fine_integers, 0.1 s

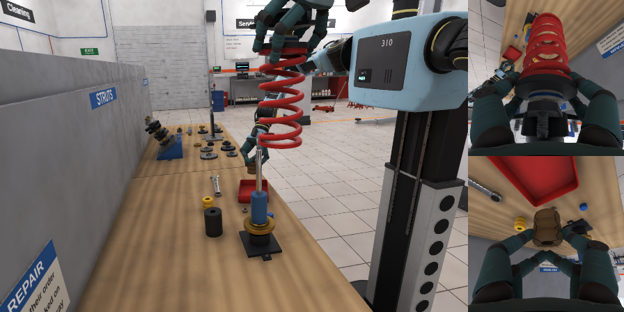R 433 -231 921, 45 43 -79, -68 73 1, 33, tips 18 -23 130, 19 27 131, -19 5 125, -19 -5 125. L 500 218 1291, 25 -47 -85, 88 48 -1, 66, tips 20 38 130, 19 -44 131, -19 -43 131, -19 43 131. Base. Camera 696 687 1264, -20 -93 -31, -97 22 -3
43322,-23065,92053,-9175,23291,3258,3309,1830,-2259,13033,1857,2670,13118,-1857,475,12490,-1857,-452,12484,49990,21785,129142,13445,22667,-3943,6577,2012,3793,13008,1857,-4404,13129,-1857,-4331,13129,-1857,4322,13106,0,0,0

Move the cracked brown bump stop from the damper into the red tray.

42504,-26685,87608,-9002,23361,3064,1845,1843,1542,10926,1957,-2829,9022,-1857,-2624,9887,-1857,2635,9880,49801,21803,129662,13444,22657,-3928,5094,1886,142,11859,1857,1715,10430,-1857,1621,10524,-1857,-1640,10518,3,-2,2
